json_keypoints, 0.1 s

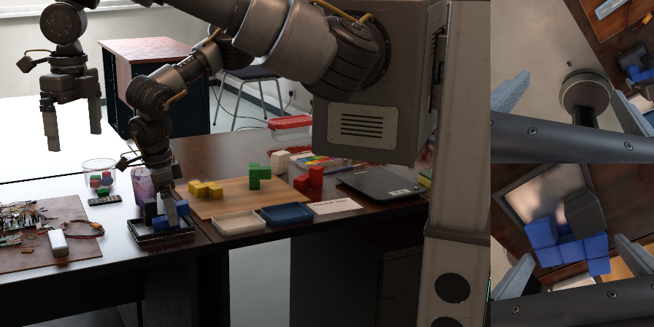R 532 -3 52, -12 -13 -98, 58 -81 4, 110. L 560 272 303, 0 0 -100, 0 -100 0, 110. Base. Camera -187 1159 621, 39 -86 -32, -91 -41 -1
{"right": {"points": [547.0, 12.9, 170.4, 494.8, 49.7, 49.9, 569.8, -55.9, 54.8]}, "left": {"points": [560.0, 272.3, 423.2, 560.0, 207.2, 303.2, 560.0, 337.2, 303.1]}, "base": [0.0, 0.0, 0.000]}

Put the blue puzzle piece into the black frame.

{"right": {"points": [547.3, 11.8, 164.6, 495.2, 48.7, 44.1, 570.2, -56.8, 48.9]}, "left": {"points": [560.1, 271.8, 423.1, 560.1, 206.8, 303.2, 560.1, 336.8, 303.1]}, "base": [-0.2, 0.0, 0.000]}
